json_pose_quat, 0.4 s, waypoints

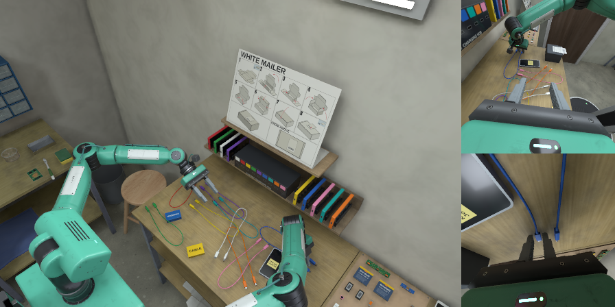R 733 -325 21, -5 -46 -89, 99 -11 1, 19. L 608 91 238, 0 -88 -47, -100 0 -1, 51. Base. Camera 72 -541 1256, 52 50 -69, 69 -73 -1
{"right": {"position": [0.733, -0.325, 0.021], "rotation": [0.160, 0.725, 0.646, -0.175], "gripper": 0.019}, "left": {"position": [0.608, 0.091, 0.238], "rotation": [0.362, 0.603, -0.609, 0.366], "gripper": 0.051}, "base": [0.000, 0.000, 0.000]}

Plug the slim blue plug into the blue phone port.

{"right": {"position": [0.733, -0.325, 0.019], "rotation": [0.160, 0.725, 0.647, -0.174]}}
